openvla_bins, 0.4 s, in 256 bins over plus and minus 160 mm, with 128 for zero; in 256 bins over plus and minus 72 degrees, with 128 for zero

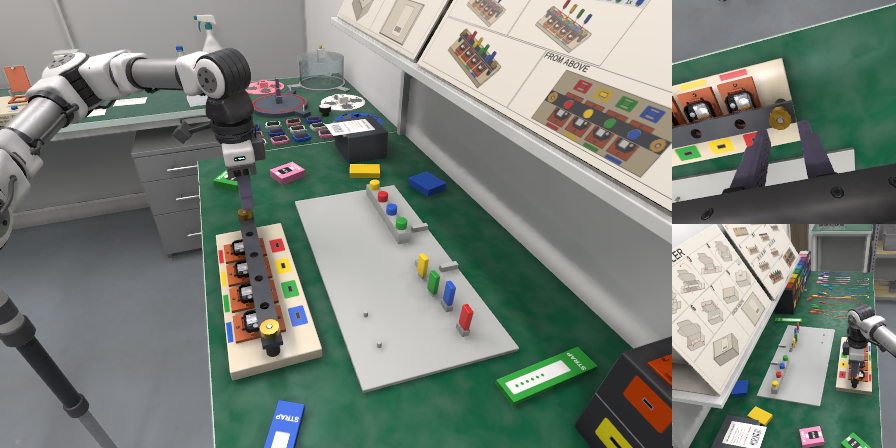R -167 -50 752, 2 80 59, -28 -56 78, 31. Base. Camera 506, -2 -80 -59

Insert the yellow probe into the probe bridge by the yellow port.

185 104 149 132 134 120 72 128 128 128
